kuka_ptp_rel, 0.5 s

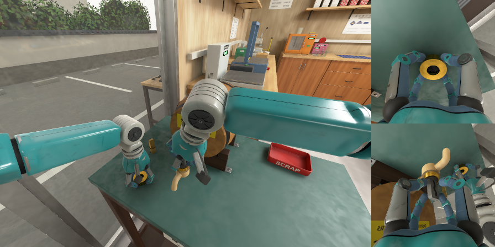R joints 48 13 -65 87 35 -75 12, 435 21 148, 30 21 -93, 39 86 32, 34, tips 0 -24 123, 24 0 123, 0 24 123, -24 0 123. L joints 37 15 -48 56 40 -75 16, 459 173 12, -2 1 -100, -94 35 2, 43, tips 0 29 122, 28 0 122, 0 -28 122, -28 0 122. Torso joints 653. Base. Head 2 34. Camera 162 2 451, 83 3 -56, 3 -100 0

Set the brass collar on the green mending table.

R: PTP_REL {A1 -0.03, A2 0.02, A3 -0.05, A4 -0.03, A5 0.03, A6 0.18, A7 -0.24}
R: GRIP(18.4)
R: SET_thumb({thumb_x 0.0, thumb_y 5.8, thumb_z 0.0})
R: SET_index({index_x -7.5, index_y 0.0, index_z 0.1})
R: SET_middle({middle_x 0.0, middle_y -7.5, middle_z 0.1})
R: SET_ring({ring_x 6.3, ring_y 0.0, ring_z 0.1})
L: PTP_REL {A1 -1.05, A2 3.20, A3 0.55, A4 9.10, A5 -0.09, A6 -3.99, A7 1.84}
L: GRIP(52.7)
L: SET_thumb({thumb_x 0.0, thumb_y 8.9, thumb_z 1.9})
L: SET_index({index_x 12.4, index_y 0.5, index_z 2.8})
L: SET_middle({middle_x -0.5, middle_y -12.5, middle_z 2.7})
L: SET_ring({ring_x -12.3, ring_y 0.5, ring_z 2.7})
